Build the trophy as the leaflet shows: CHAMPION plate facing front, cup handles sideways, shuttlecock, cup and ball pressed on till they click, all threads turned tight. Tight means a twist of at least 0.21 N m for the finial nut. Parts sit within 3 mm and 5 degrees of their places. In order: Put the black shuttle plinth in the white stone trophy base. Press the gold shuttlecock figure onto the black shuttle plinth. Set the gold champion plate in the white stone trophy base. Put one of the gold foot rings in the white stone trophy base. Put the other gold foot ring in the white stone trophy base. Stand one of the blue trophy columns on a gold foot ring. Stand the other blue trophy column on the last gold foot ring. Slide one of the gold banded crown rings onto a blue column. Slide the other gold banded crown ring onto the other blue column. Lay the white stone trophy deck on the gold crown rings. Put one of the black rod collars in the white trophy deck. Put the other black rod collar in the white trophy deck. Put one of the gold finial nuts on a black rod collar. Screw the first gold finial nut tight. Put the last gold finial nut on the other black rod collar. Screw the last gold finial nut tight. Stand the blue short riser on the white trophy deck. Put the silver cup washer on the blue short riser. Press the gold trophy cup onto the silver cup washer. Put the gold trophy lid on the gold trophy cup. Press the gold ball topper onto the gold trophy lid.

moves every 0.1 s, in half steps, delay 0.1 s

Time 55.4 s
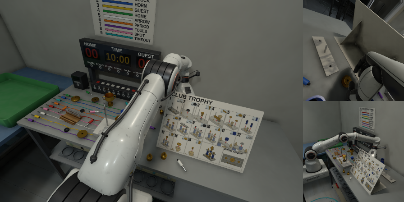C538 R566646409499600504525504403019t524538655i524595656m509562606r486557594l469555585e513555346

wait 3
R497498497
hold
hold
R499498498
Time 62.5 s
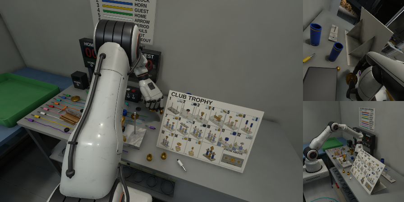C538 R515645412498600503568504427013t524541655i525587656m509564589r486561580l469559572e484530340

R501544497503496501500
R501522497
R500506496
R501498497500500500500
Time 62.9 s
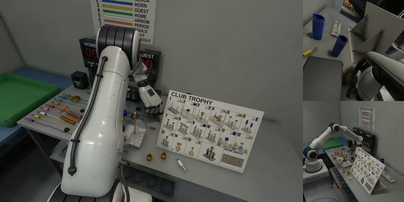C538 R515654412497600504570505428013t524541655i525587656m509564589r486561580l469559572e484533342

hold
hold
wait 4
R503498497
hold
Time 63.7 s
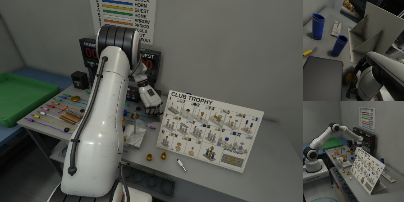C538 R515654412497600504570505428013t524541655i525587656m509564589r486561580l469559572e485533342

R502498499
hold
R501504497506500500500
R500516496516500498500
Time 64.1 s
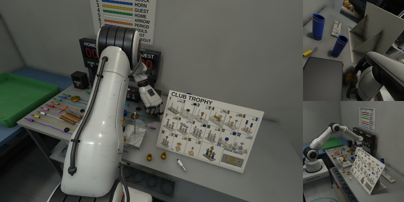C538 R516654412497600505570505428013t524541655i525587656m509564589r486561580l469559572e485533342

R500520496518500497500
R499514496
R501508497
R501508497
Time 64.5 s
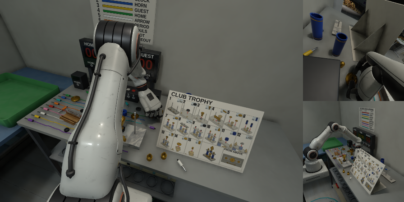C538 R515658412499599514570511429013t524541655i525587656m509564589r486561580l469559572e484530340

R501506497
hold
hold
Rt500504498i501497499
R501500497t500501500i500499500
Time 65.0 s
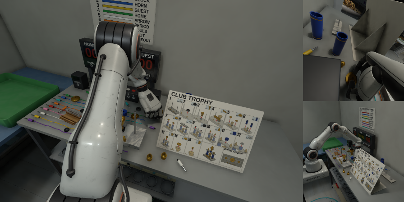C538 R516658412499599514570511429013t524540656i525586656m509564589r486561580l469559572e484531340

Rt500499500i500501500
R501498497t500498500i499502500
Rt500497500i500503500
R499494498502500499500t500497500i500503500
R499480498502496499500t500497499i499506500m500499506r500497504l501498504
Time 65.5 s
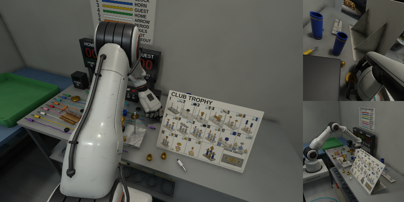C538 R516658412499599514570511429017t524538656i525588656m509564589r486561580l469559572e484531340

R499464498503492497500t500499499i499506500m500499508r500498504
R499458496504484490500t500501499m500500508r500497509l501498508
R498460494507476484500i500502501m500500508r500500506l501499507
R497462493508474484500m500499507r500499504l500499505
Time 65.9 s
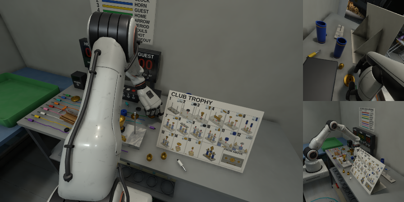C538 R515652412502599516577509436021t524537655i524595656m509563598r486558587l469556578e483526337

R498464490508474484500m500499506r500500503l500500502
R497466486510472483500r500500503l500500503
R495470483511472485500m500500502r500500503
R494478474512474487500r500500503l501500502
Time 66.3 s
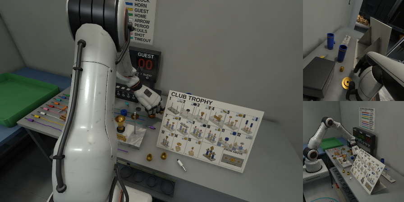C538 R515644410510596525589503455020t524538655i524595657m509562605r486558591l469556583e479517328

R494490470512476487500r500499502
R495510478509480490500
R498524490506488493500
R500520496
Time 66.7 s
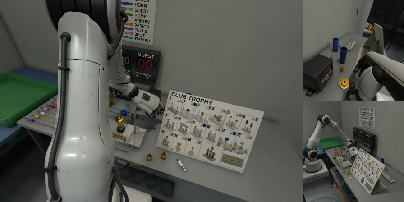C538 R514644406513593534596498471020t524538655i524595657m509562605r486557593l470556584e477510320

R499506498502500499500
hold
hold
R509502516
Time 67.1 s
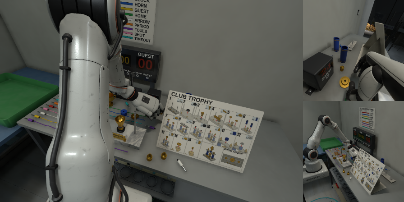C538 R514646406513593535596497471020t524538655i524595657m509562605r486557594l470556584e476511321

R513508533
R512526534
R507542523
R504546511
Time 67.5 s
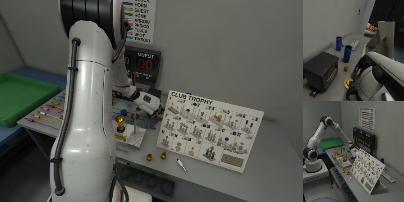C538 R516650413513593535596497471020t524538655i524595657m509562605r486557594l470556584e477515326

R503542503
R501534497
R499524498
R499512498
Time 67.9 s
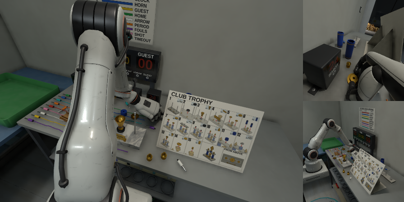C538 R517659414513593535596497471019t524538654i524595657m509562605r486557594l470556584e477521332

hold
hold
Rt500503501i500495500
R503504497
hold
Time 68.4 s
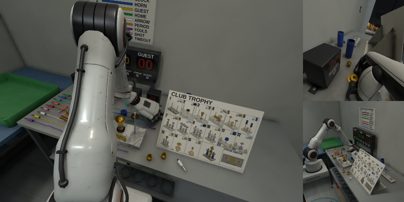C538 R516659414513593536596497471016t524540653i524593656m509562605r486557594l470556584e477521333

R502506495t500502501i501495500
R500506496t499497501
Rt499498501i500499500
Rt499501500i500498499m500500497r500500497l500500498
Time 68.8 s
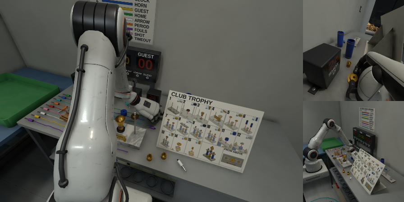C538 R517659414513593536596497471013t525541653i525589656m509562605r486557594l470556584e477521333

Rm500499495r500500496l500500496
R501504497t499503500i500497499r500500496
R501498497m500500495r500500496l501501496
R500490496
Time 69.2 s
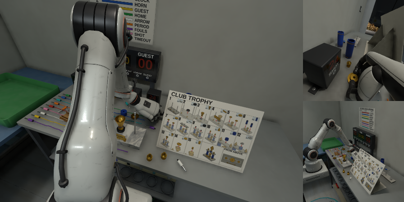C538 R517659414513593535596497471013t525541653i525589656m509561601r486557589l470556581e477521333

R500482496t500503500i501496499m500501496r500501497l500501497
R501476497t501504499m500501496r499501497l500501497
R501466497t500503500i500498500r499501497
R501452497t500503499r499501498
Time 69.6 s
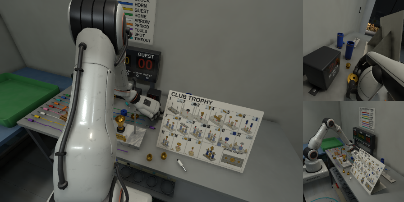C538 R517655414513593535596497471013t525542654i525589656m509563595r486558585l469558577e477520331

R502432499r500501499
R501416497t501503499i501496499
R499404496t501504499
R498392494i501495498m500500499r500501499l501500499
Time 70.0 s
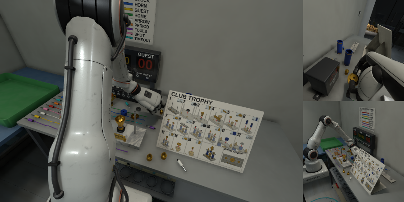C538 R516640414513593535596497471013t525542654i525589657m509563594r486559584l469558576e478513323

R497390493t500505499m500500497r500501497l500501498
R496392489t500506498i500494497m500501496l500501497
R493390483i501494497r499501497
R492396480500498500500t500507497m500501498r499502498
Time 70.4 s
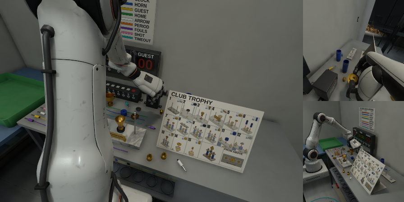C538 R515619412513593536596497472013t525542655i525588657m509563592r486560582l469559574e478504309

R493418481500488500500
R495442483499476498500m500500499r500501499l500500499
R497458482499468498500
R495462483500466500500
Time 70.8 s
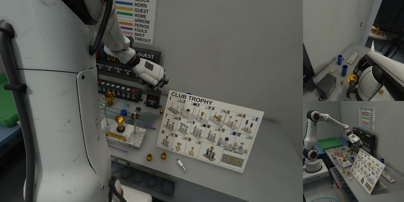C538 R513600408509593537599497484013t525542655i525589657m509564590r485561580l469559573e478498295

R494466481501466502500
R494466479500464500500
R492470475500464500500
R491474473500464500500
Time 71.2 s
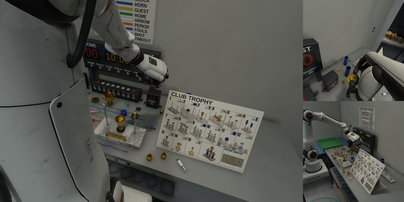C538 R511593404499593537599496512013t525542655i525589657m509564589r486561580l468559572e480495279

R491478471500464500500
R488484470499464503500
R487490467499464503500
R487494467500466500500
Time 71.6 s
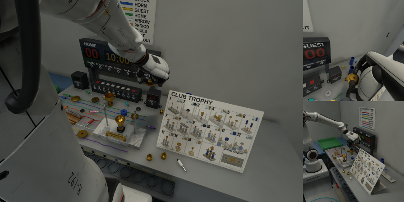C538 R508589398488593535592497539013t525542655i525589657m509564589r486561580l468559572e479494264

R487498467500464500500
R487498467501464502500
R488498470501468502500
R490498474499472503500
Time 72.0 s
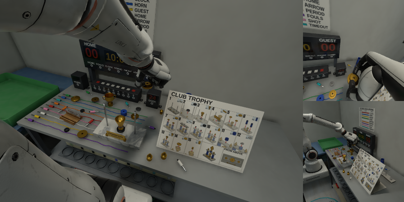C538 R504588391479593531578497562013t525542655i525589657m509564589r486561580l468559572e477496253

R490500476498472501500
R488500477500472500500
R488500477499474503500
R488500477499474503500
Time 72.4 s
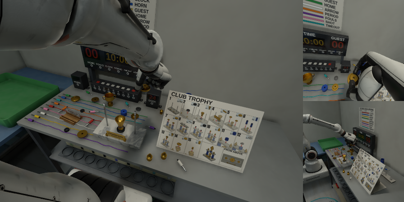C538 R501589385474593526563497577013t525542655i525589657m509564589r486561580l468559572e474497248

R488500477499472503500
R488500475499470503500
R484498472499466503500
R484500470499464503500
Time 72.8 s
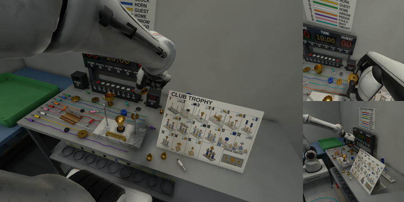C538 R498589380469593519545497589013t525542655i525589657m509564589r486561580l468559572e471498246

R484504470499464503500
R484512472499462503500
R486518476499462503500t502507497i501494498
R487524479499464503500
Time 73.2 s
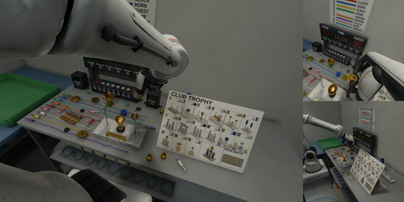C538 R494590373465593510519496598013t525542655i525589657m509564589r486561580l468559572e469497248

R490530485499462503500
R492534490499462503500
R497536497499464503500
R499538498498468501500
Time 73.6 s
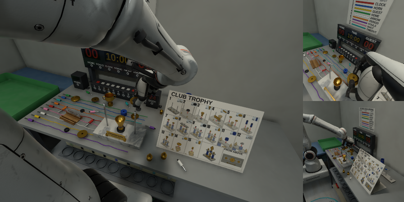C538 R492597370464593500491496600013t526542654i525589657m509564589r486561580l468559572e473495258

R499540498498480501500
R499534498499490503500
R499518498
R501504497
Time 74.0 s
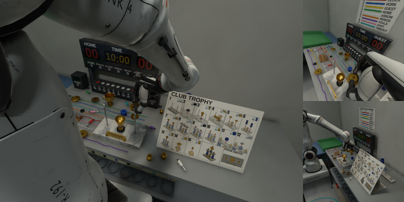C538 R492605370463593494477497597013t526542654i525589657m509564589r486561580l468559572e479494268

Rt500506498
Rt499504498i500496498
R500502500t499503499i500497499m500500502r500500501l501500502
R500510500503502507500m500499503r500499503l501499503
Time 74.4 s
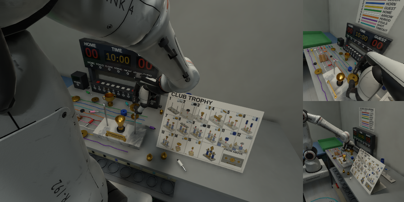C538 R492605370463593494477497597013t526542654i525589657m509564589r486561580l468559572e480494269

R501518497505504513500m500499504
R502518499t500504498r500499502l501499502
R502514499i501496498
R499512498m500500499r500500499l501501499
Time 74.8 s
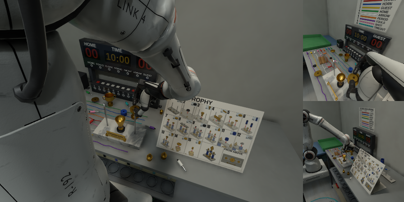C538 R492608370458591497479493598012t525542654i525589657m509563593r486560583l469558575e482494272

R499510498t500503499i500497499m500500499r500500499l501500500
R499510498m500500501r499500500
R500510500r500500501l501499501
hold
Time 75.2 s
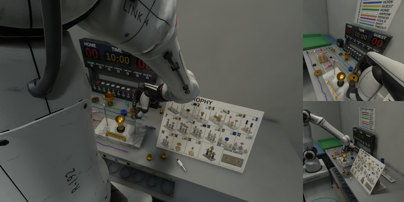C538 R492611370458591497479493598012t525542654i525589658m509563593r485560583l469558575e483494273

hold
R501498497
hold
R499502498
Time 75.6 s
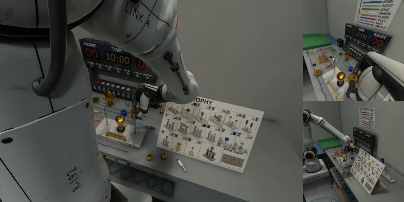C538 R492611370458591497479493598012t525542654i525589658m509563594r486560583l470557576e483494274

R499512498
R499524498
R500532500
R502538499
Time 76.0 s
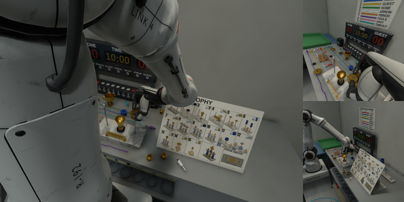C538 R492615370458591497479493598012t525542654i525589658m509563594r486560583l470557576e484495275

R502548499500500500500i501496498r500499501l500500501
R499554498t501504499r499500500l500501500
R499562498t501505498i501495497m500500498r500501498l500501499
R499566498t501506498m500501497r500501497l500501498
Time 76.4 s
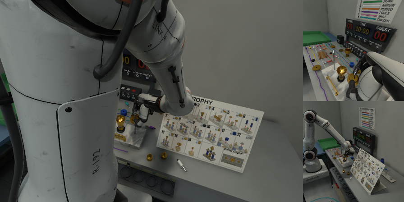C538 R492626370458590497479494598012t525542654i525589657m509563594r486559584l469558576e490496283

R501566497i501494498m500501496r500501497l500501497
R499562498t500507498i501494498r500501497
R499556498m500500498
R499548498i501494497
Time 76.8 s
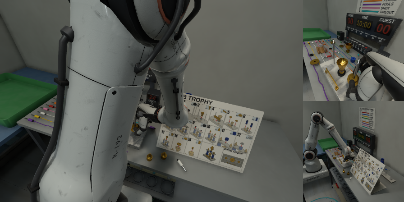C538 R492641370457590496479494598013t525542655i525589657m509564590r486561580l469559573e498500294

R499540498
R499532498
R499524498
R499516498
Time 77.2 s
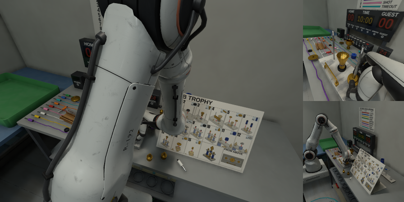C538 R492649370457590497479494598013t525542655i525588657m509564589r486561580l469559572e503504301

R499508498t500505498i500496498
Rt500504498m500500501r499500500l501500501
Rt500505498
Rt500506498i501495498l501500500
Rt500504499i500496499
Rt500501500i500499500m500500499l500500499
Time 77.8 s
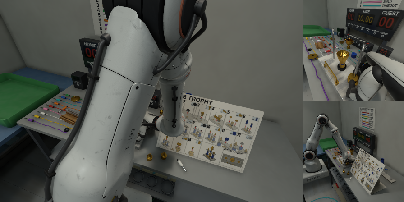C538 R492651370458591497479494598013t525542654i525589657m509564590r485561580l468559572e504505303

R501500497t500499500i500501500l499500500
Rt500498500i500502500l500500501
R499498498t500497500i500503500l501500500
Rt499496500i499503500l501500500
R500492500t499496500i499504500m500500501r501500500l501500501
R500474500t499498501i499504500m500499507r501498505l500500503
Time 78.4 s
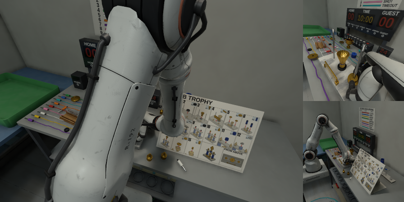C538 R492650370458591497479494598018t525539654i524592657m509564589r485561580l468559573e504505303

R499452498m500499508r500499505l501497507
R501432497i500501500m500500508r500495506l501498504
R502418499t500501500m500500508r500496506l502496505
R500404500m500499507r500497505l502498504
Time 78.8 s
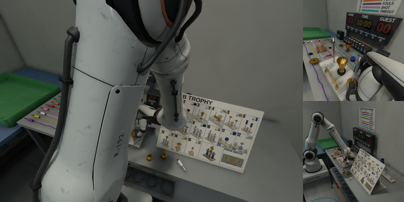C538 R492639370458591498480493598021t524537655i524596657m509563598r486557586l469557578e498500295

R499398498m500499506
R502402499r500500502l501500502
R501406502r500501502l500500502
R500418506498500501500r500501502
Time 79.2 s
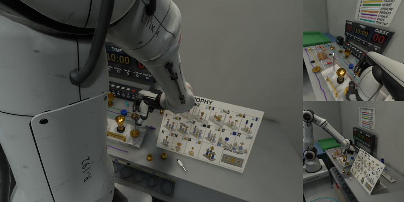C538 R492617370458591498480493598019t524538655i524596657m509562605r486555591l470554582e487495279

R499434520498504501500r500501502l500501502
R501462545498508501500r500501502
R501486566498510501500
R501504584500512500500
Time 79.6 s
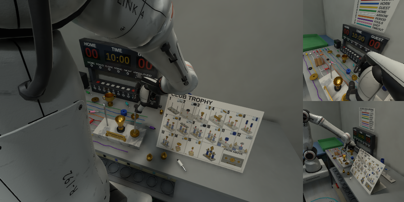C538 R492606377459591498484494599019t525538655i524596657m509562605r486557594l470555584e482494272

R501518592501514497500
R501538592501516497500
R501554584501516497500
R501570566503516497500
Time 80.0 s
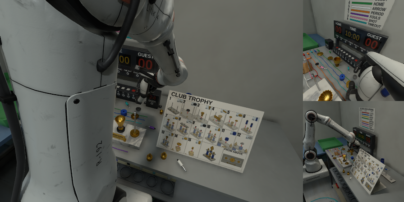C538 R492612397459591500493497600019t525538655i524596657m509562605r486557594l470555585e488496285

R499582552503516497500
R499588535503516497500
R501588523503516497500
R502578510503514497500
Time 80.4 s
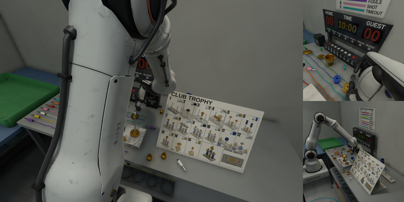C538 R492630408461592504504498600019t525538655i524596657m509562605r486557594l470555585e493502301

R501568502503512497500
R499554498503508497500
R500538496501506497500
R502520495
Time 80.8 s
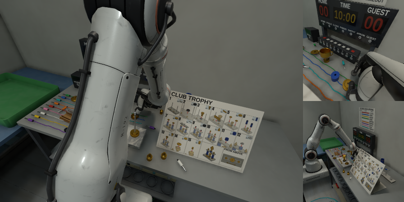C538 R492644409462592507510497599019t525538655i524596657m509562605r486557594l470555585e495506311

hold
R501498497
hold
R496502500
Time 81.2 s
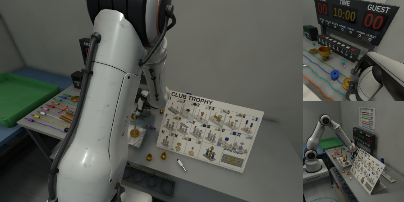C538 R492645409463593507511497599019t525538655i524596657m509562605r486557594l470555585e496507312

R485520500
R477538501
R483550500
R494550500502500499500
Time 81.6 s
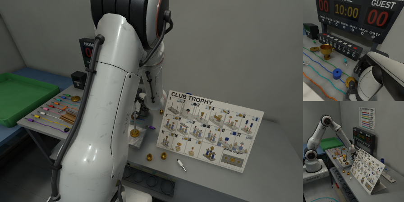C538 R489651409463593507511497599019t525538655i524596657m509562605r486557594l470555585e495509315

R499542498
R501528497
R500514496
Rt498499501
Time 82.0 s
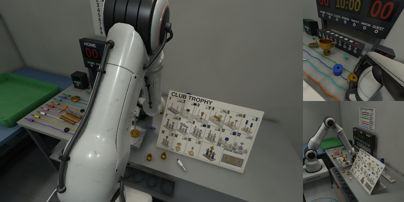C538 R489659410463593508511496599018t526539653i524596657m509562605r486557594l470555585e497514322

hold
Rt497498502
Rt498502502
Rt498503502
R501504497
Rt499503501
R499506498t498498501i500497499
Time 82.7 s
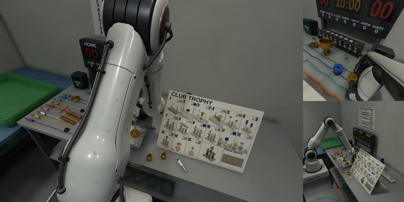C538 R489659410463593507512497599017t526541654i524596657m509562605r486557594l470555585e497514322

Rt499500500i501495498m500500498r500500498l500500498
Rt498502499i501493497m500499495r500500496l501500496
Rt499503499i501493497r500500496
Rt499504500m500500495r500500496l501501496
Rm500500495r500500496l501501496
